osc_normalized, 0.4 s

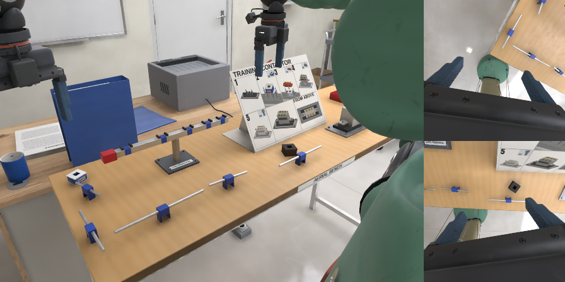R 529 -518 319, 0 0 -100, 0 -100 0, 110. L 631 120 344, 0 0 -100, 0 -100 0, 110. Base. Camera 102 304 560, 55 -69 -47, -79 -61 -2

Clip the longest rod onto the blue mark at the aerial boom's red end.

[-0.061, -0.021, -0.114, 0.001, 0.003, 0.111, -0.27, -0.022, -0.087, -0.100, 0.001, 0.003, 0.070, -0.27, -0.003, 0.000, 0.000]
